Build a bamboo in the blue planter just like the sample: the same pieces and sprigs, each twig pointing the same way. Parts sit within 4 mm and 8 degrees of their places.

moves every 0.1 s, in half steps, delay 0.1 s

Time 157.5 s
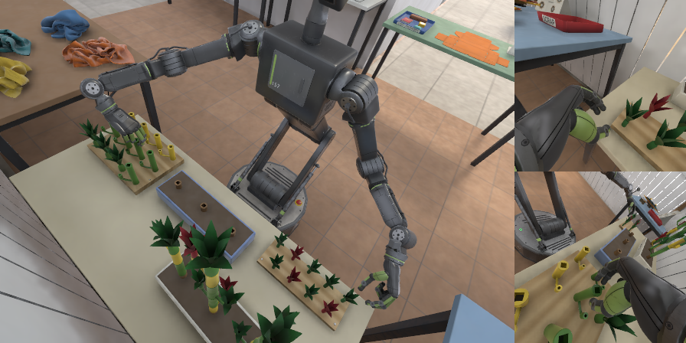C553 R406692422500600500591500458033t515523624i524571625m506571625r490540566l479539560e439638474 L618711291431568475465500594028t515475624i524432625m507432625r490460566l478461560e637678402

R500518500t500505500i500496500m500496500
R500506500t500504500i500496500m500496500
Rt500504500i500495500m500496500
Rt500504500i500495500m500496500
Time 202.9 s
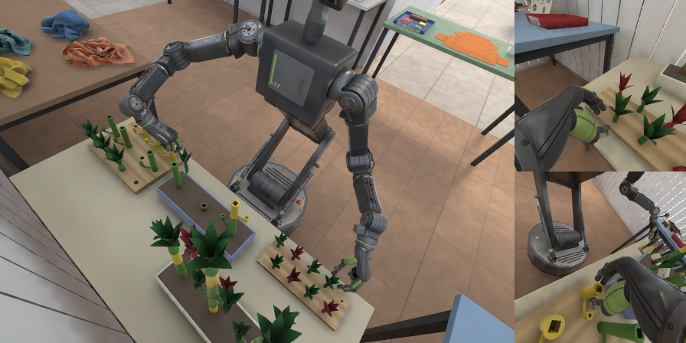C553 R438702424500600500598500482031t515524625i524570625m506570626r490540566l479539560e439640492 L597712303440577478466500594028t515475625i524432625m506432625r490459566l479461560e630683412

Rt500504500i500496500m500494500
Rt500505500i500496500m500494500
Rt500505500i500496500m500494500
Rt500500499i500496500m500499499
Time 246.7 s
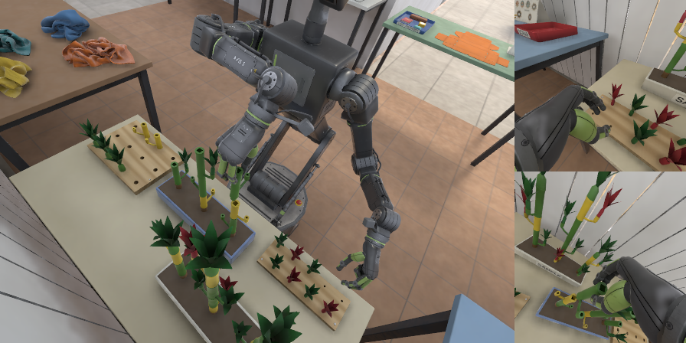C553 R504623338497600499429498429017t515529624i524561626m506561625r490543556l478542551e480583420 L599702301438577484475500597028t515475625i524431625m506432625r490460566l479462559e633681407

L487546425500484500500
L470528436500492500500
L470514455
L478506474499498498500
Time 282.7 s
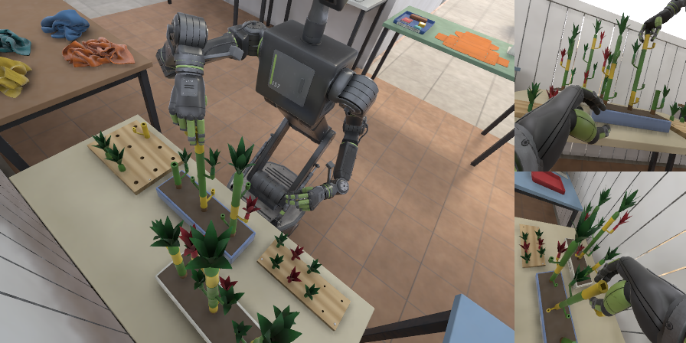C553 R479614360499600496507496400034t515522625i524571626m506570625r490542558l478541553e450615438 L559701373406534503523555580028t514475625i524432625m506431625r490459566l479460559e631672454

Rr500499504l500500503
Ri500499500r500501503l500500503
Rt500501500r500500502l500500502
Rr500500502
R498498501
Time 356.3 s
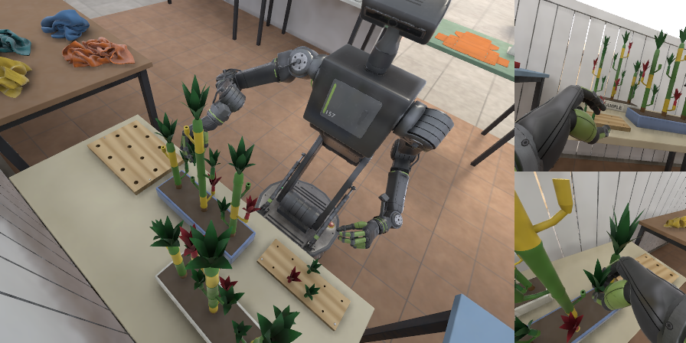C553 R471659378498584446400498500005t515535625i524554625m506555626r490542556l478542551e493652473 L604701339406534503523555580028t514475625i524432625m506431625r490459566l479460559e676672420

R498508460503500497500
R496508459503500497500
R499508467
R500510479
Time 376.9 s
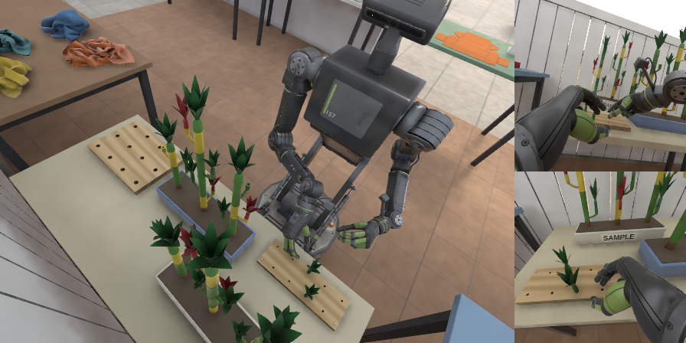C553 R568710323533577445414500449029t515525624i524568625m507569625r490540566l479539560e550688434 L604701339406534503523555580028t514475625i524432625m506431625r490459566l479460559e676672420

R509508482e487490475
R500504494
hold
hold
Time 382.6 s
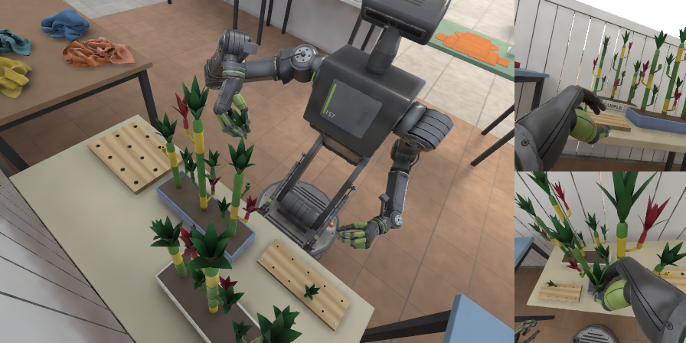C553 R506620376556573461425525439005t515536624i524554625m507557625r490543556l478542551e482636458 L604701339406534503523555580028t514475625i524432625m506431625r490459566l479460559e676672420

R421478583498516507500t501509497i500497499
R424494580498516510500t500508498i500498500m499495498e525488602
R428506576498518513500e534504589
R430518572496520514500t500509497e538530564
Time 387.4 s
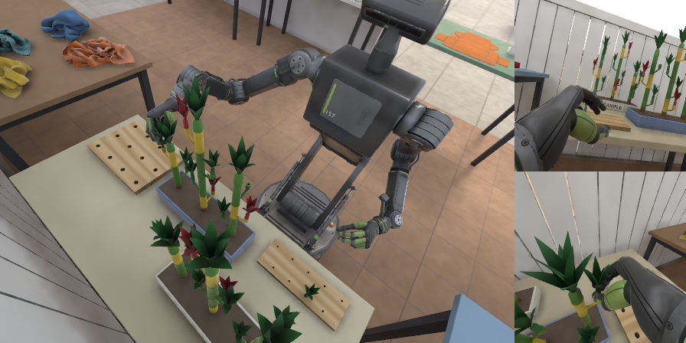C553 R444655390506579439402494483005t515535624i524554626m507557625r490543556l478542551e502663475 L604701339406534503523555580028t514475625i524432625m506431625r490459566l479460559e676672420

R500516500t501506498m500497498
R500510500t500502500i500499500m500499500
Rt500499500i500501500m500501500
Rt500497500i500503500m500503500
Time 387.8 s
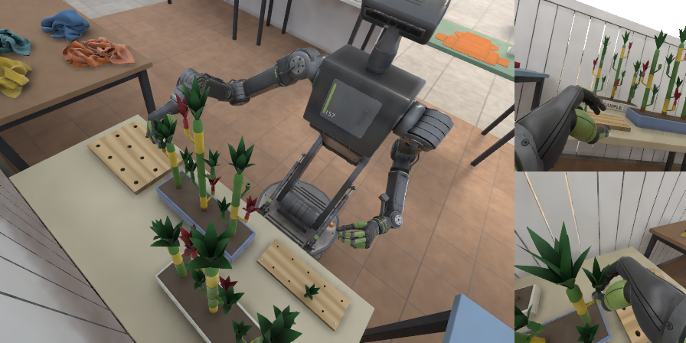C553 R444658390507579440402496483006t515535624i524554626m507557625r490543556l478542551e503664475 L604701339406534503523555580028t514475625i524432625m506431625r490459566l479460559e676672420

Rt500495500i500506500m500505500
Rt500489500i500515500m500512500r500498504l500500503
Rt500493500i500512500m500509500r500499503l500499503
Ri500507500r500498507l501498506
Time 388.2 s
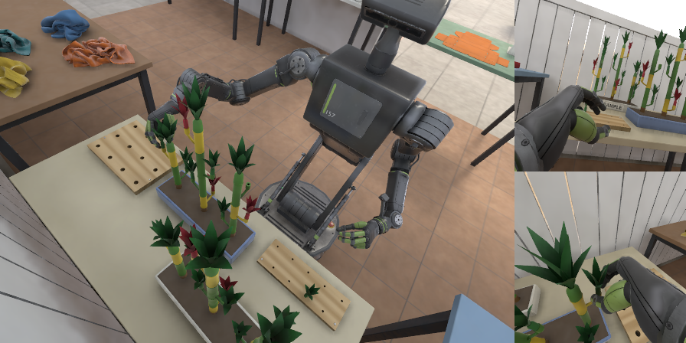C553 R444658390507579440402496483018t515529625i524561626m507563625r490542557l478542552e503664475 L604701339406534503523555580028t514475625i524432625m506431625r490459566l479460559e676672420

Rr500500504
Rr500500504l500500503
Rr500500502l500500502
Rr500500502l500500502
R501502502
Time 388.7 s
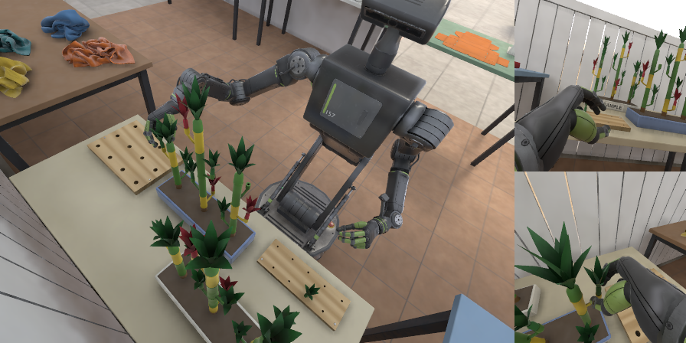C553 R444658390507579439402496483028t515525624i524568626m507569625r490541563l478540557e503664475 L604701339406534503523555580028t514475625i524432625m506431625r490459566l479460559e676672420

R499496517r500499501
R497496534r500499501
R502514546
R508540553r500500501l500499500
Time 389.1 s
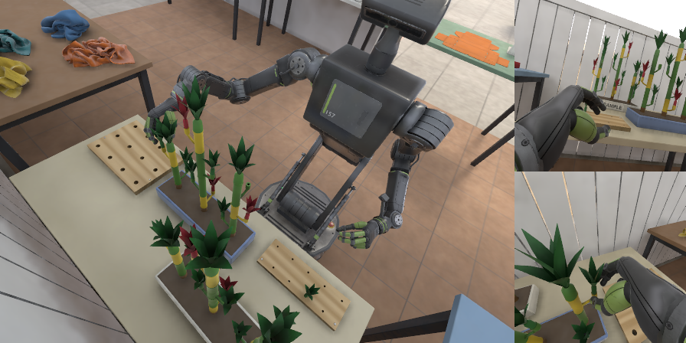C553 R444657394507579439402496483028t515525624i524568626m507569625r490540565l479540559e504664478 L604701339406534503523555580028t514475625i524432625m506431625r490459566l479460559e676672420

R515568561500498500500
R521590569500494497500
R530598566499488493500
R542594559498484488500
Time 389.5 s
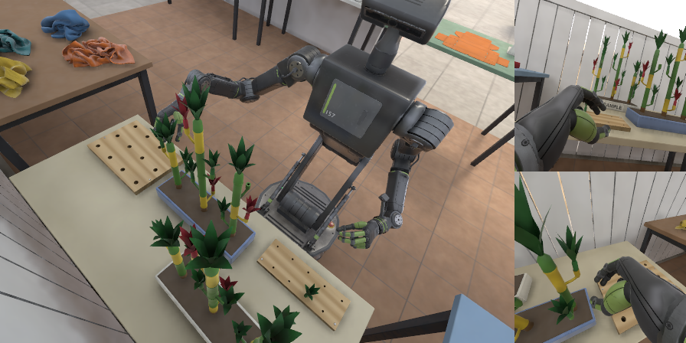C553 R447670407509579440402496480028t515525624i524568626m507569625r490540566l478539559e516669488 L604701339406534503523555580028t514475625i524432625m506431625r490459566l479460559e676672420

R569574536498482486500
R596550508501480483500
R608518479502480480500
R610496457502480477500
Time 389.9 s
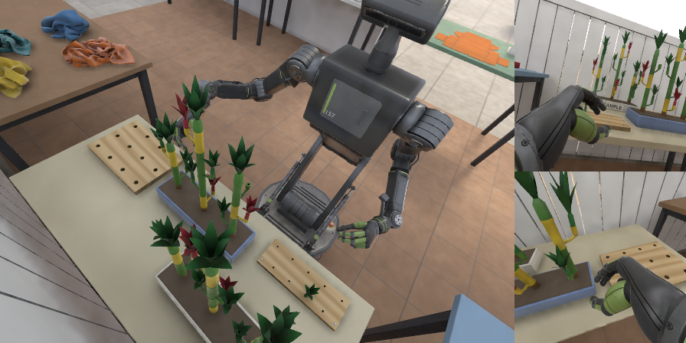C553 R463686415525577441406506467028t515525624i524568626m507569625r490540566l478539559e531672497 L604701339406534503523555580028t514475625i524432625m506431625r490459566l479460559e676672420

R607484447505480478500
R607482444506480479500
R606484440505478481500
R604488431504478483500
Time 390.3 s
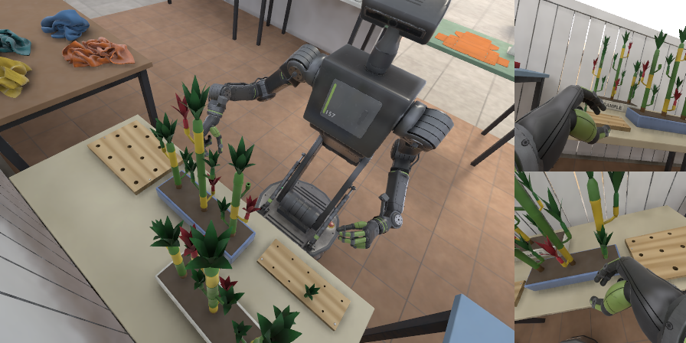C553 R488684406545573448414521455028t515525624i524568626m507569625r490540566l478539559e532672497 L604701339406534503523555580028t514475625i524432625m506431625r490459566l479460559e676672420

R597496423504478486500
R592502417501476489500e477526441
R587510411498476491500e485532426
R579518405496478495500e493534420
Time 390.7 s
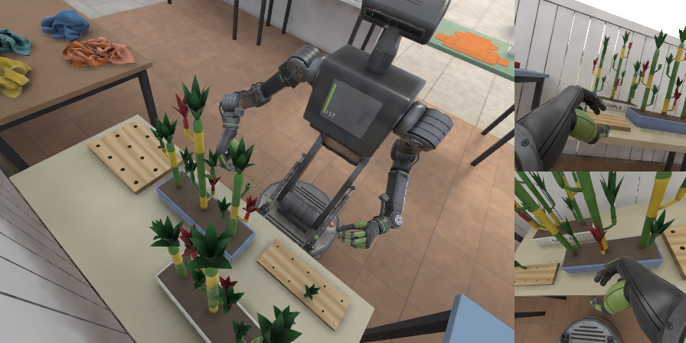C553 R510682390561568459425531441028t515525624i524568626m507569625r490540566l478539559e527675488 L604701339406534503523555580028t514475625i524432625m506431625r490459566l479460559e676672420

R570526400493480501500e503532417
R563530395490482503500e514532415
R557536394488490507500
R553538395488496510500
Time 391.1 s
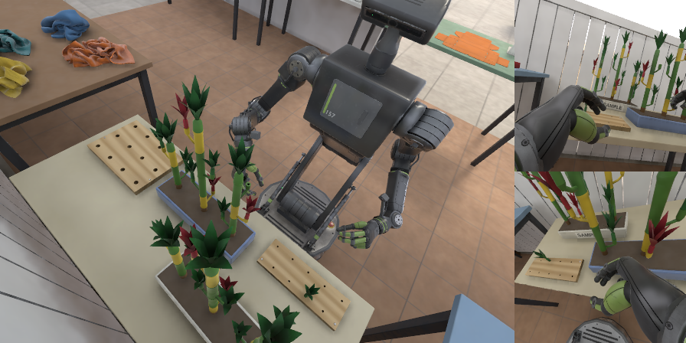C553 R527687369567566466436529429028t515525624i524568626m507569625r490540566l478539559e527683470 L604701339406534503523555580028t514475625i524432625m506431625r490459566l479460559e676672420

R553540392486500512500
R552540394485500513500
R553540395485500513500e514504439
R553540392485500513500e481492440
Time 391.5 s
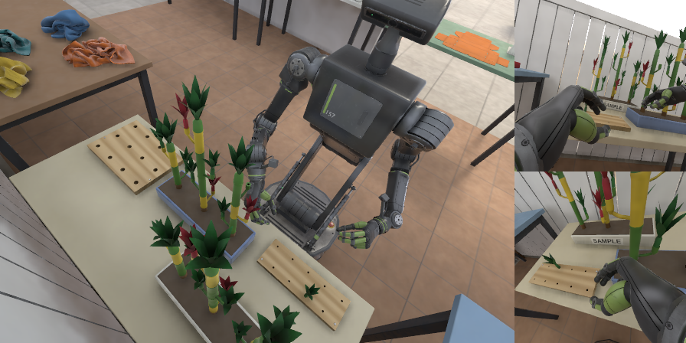C553 R539695345563567462437516424028t515525624i524568626m507569625r490540566l478539559e536688453 L604701339406534503523555580028t514475625i524432625m506431625r490459566l479460559e676672420

R552542394486500512500e473484431
R550542395489502509500e500488422
R550542395491502508500
R550540398
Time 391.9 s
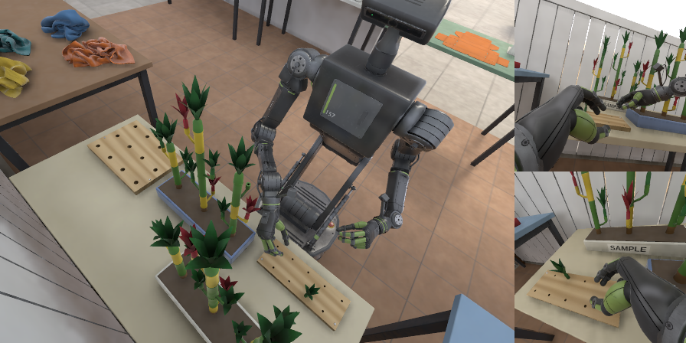C553 R549703325558569456437505423028t515525624i524568626m507569625r490540566l478539559e533685437 L604701339406534503523555580028t514475625i524432625m506431625r490459566l479460559e676672420

R545534410e530478417
R536528425498502501500e506470427
R522522445e498472444
R513516466e498480463
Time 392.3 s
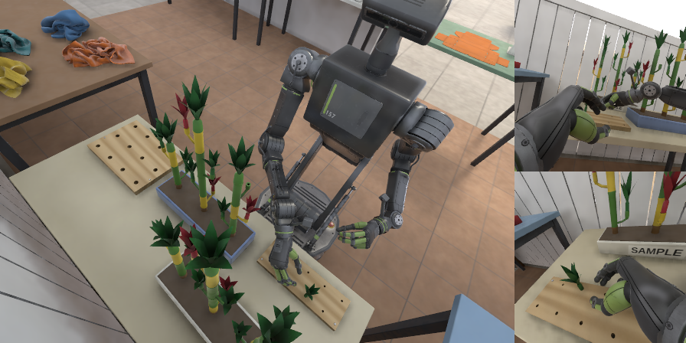C553 R561711302556569454436501423028t515525624i524568626m507569625r490540566l478539559e539680419 L604701339406534503523555580028t514475625i524432625m506431625r490459566l479460559e676672420

R504510483e499490483
Re500496497
hold
hold
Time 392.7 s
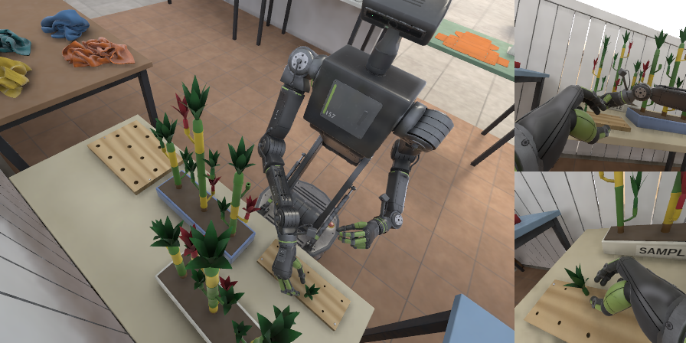C553 R563713297556569453436500423028t515525624i524568626m507569625r490540566l478539559e539678414 L604701339406534503523555580028t514475625i524432625m506431625r490459566l479460559e676672420

R498502501
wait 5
R498502501
hold
R498502501
hold
hold
R508508494e499494490
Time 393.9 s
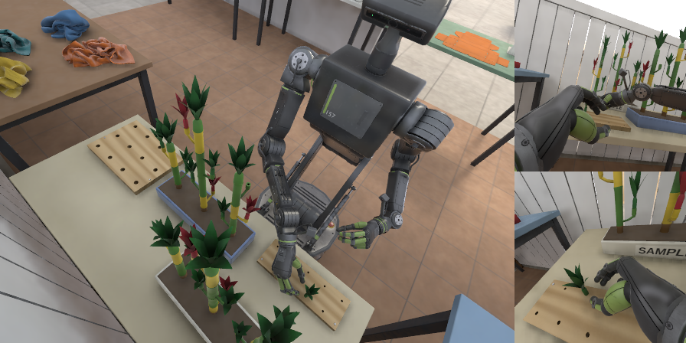C553 R562713297556569453436500423028t515525624i524568626m507569625r490540566l478539559e539678414 L604701339406534503523555580028t514475625i524432625m506431625r490459566l479460559e676672420

R518514485e500488479
R524514479e505484472
R524514479t500505500i500494500m500496500e508484472
R520512483e509486477
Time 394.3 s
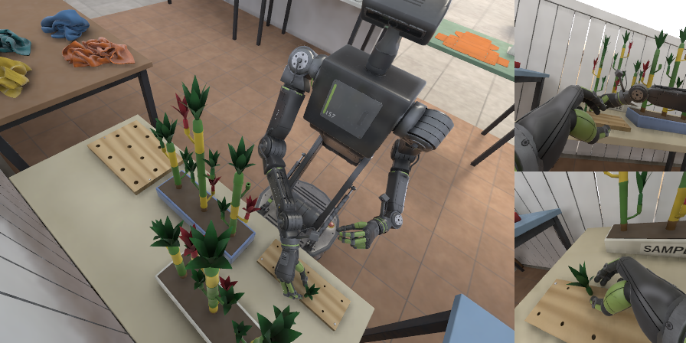C553 R566715295556569453436500423028t515525624i524568626m507569625r490540566l478539559e539675410 L604701339406534503523555580028t514475625i524432625m506431625r490459566l479460559e676672420

R515508487t500505500i499494500m500496500e509490482
R508504494t500504500i499494500m500495500
Rt500504500i500494500
R500502500t500504500i500494499m500495500
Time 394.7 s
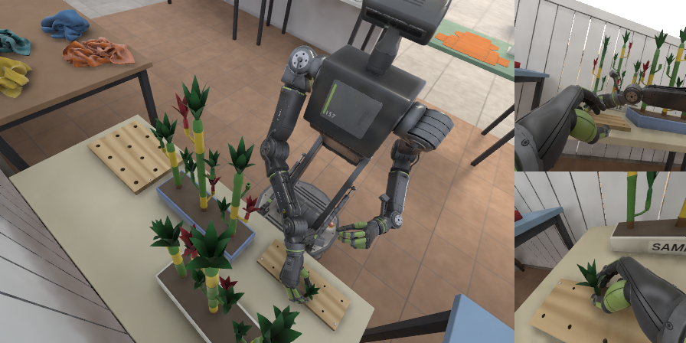C553 R569716292556569453436500423017t515531624i524561626m507564625r490540566l478539559e541673406 L604701339406534503523555580028t514475625i524432625m506431625r490459566l479460559e676672420

Rt500504500i500493499m500495500
Rt500504500i500494500m500495500
Rt500499500i500501500m500495500
Rt500502500i500499500m499500500
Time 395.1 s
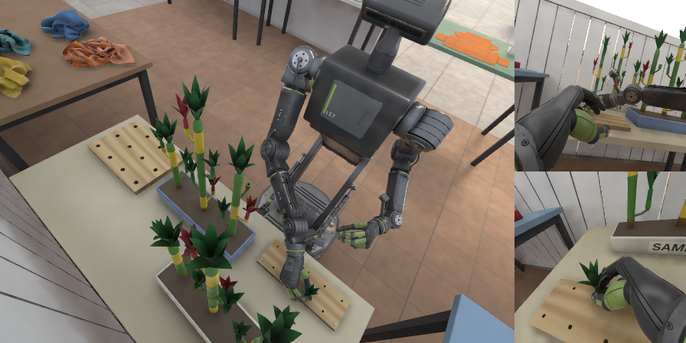C553 R569716291556569453436500423007t515534625i524554626m507558625r490540566l478539559e541673406 L604701339406534503523555580028t514475625i524432625m506431625r490459566l479460559e676672420

Rt500507498i499497499m499499499r500500499
Rt501512496i499494498m499497498r500500497l501501498
R498500501t501514495i498493497m500495497l501501497
R498488501t501512496r500500497e486494499
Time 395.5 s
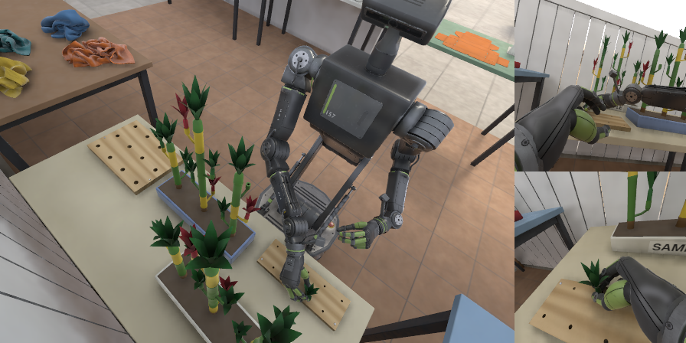C553 R569716291556569453436500423006t515535624i524554626m506558625r490540565l478539559e541673406 L604701339406534503523555580028t514475625i524432625m506431625r490459566l479460559e676672420

R499474498m500494498r500500497l501500498e473488496
R499470498499498498500r500500497l500500498e472488495
R498478501r500500497l500500498e479490497
R500486500
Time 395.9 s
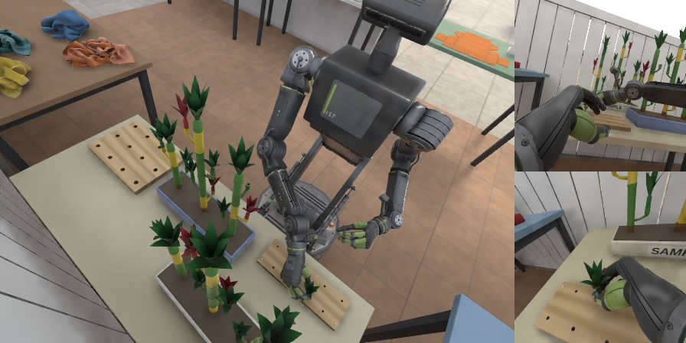C553 R569712292556568453436500423004t515536624i523553625m506557625r490540561l479540556e537672406 L604701339406534503523555580028t514475625i524432625m506431625r490459566l479460559e676672420

Rr500501497l500501498
hold
hold
R497480503r500501498l500501498e483492499
R494456505e462482495
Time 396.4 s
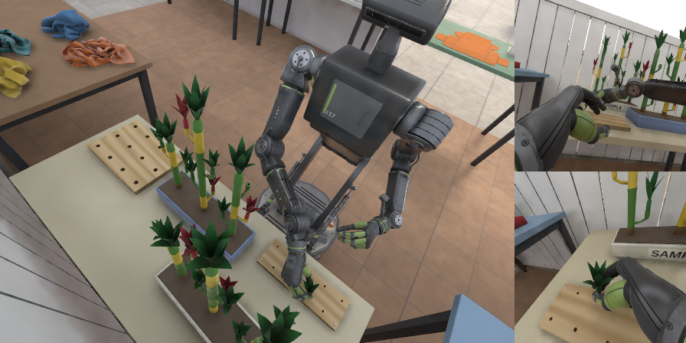C553 R569710291556568453436500423004t515536624i523553625m506557625r490541558l478541553e535671405 L604701339406534503523555580028t514475625i524432625m506431625r490459566l479460559e676672420

R489428509e441466492
R486406512i499496499r499501499e438460492
R485390513e447460493
R485386513e454460492
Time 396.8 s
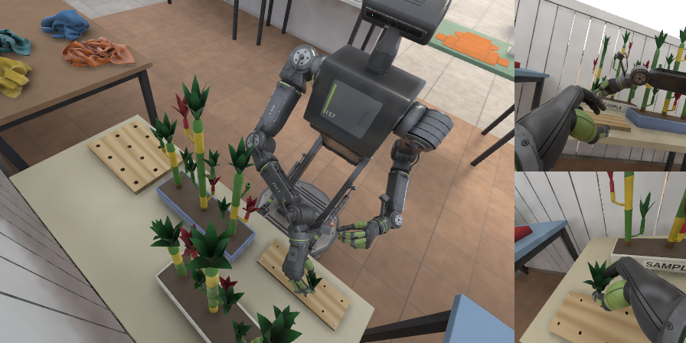C553 R568698293556568453436500423004t515536624i523553625m506557625r490542556l478541551e524665404 L604701339406534503523555580028t514475625i524432625m506431625r490459566l479460559e676672420

R480382517e454456492
R474384525e453456497
R467392536e450456506
R459398545
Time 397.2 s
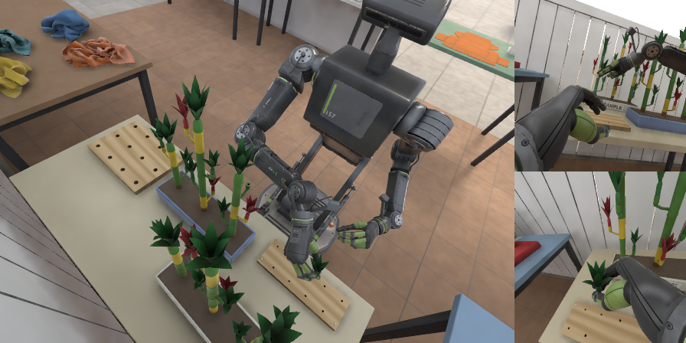C553 R563669297556568453436500423004t515536624i523553625m506557625r490542556l478541551e514656403 L604701339406534503523555580028t514475625i524432625m506431625r490459566l479460559e676672420

R451408557501502502500
R446418566501506502500
R440430574503514503500
R436442583505520506500e450468543
